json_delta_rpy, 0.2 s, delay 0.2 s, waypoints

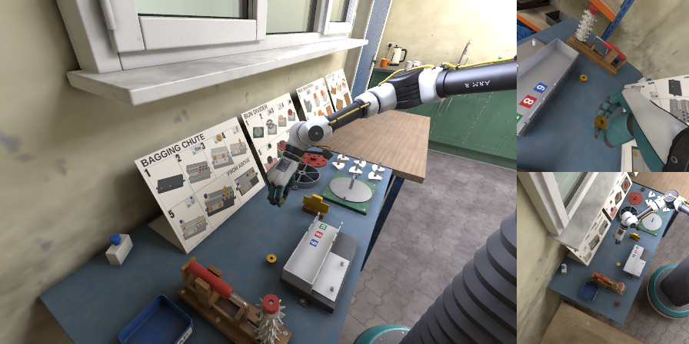R 355 -567 97, 0 0 -100, 94 34 0, 20, tips 16 29 124, 24 63 125, 7 64 126, -10 43 56, -22 42 51. Base. Camera 709 -99 586, -41 -72 -55, -88 47 4

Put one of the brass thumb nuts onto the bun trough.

{"arm": {"position": {"x": 0.3, "y": 0.2, "z": 0.0}, "rotation": {"roll": 0.0, "pitch": -0.2, "yaw": 0.0}, "grip": 0.06, "thumb": {"thumb_x": 0.8, "thumb_y": 15.4, "thumb_z": -5.0}, "index": {"index_x": -0.7, "index_y": -6.3, "index_z": -1.9}, "middle": {"middle_x": -0.5, "middle_y": -9.0, "middle_z": -3.3}, "ring": {"ring_x": -0.1, "ring_y": 0.2, "ring_z": -0.2}, "little": {"little_x": 0.9, "little_y": -1.3, "little_z": 1.4}}, "base": {"forward": -59.9, "left": -42.7, "turn_left": 7.3}}
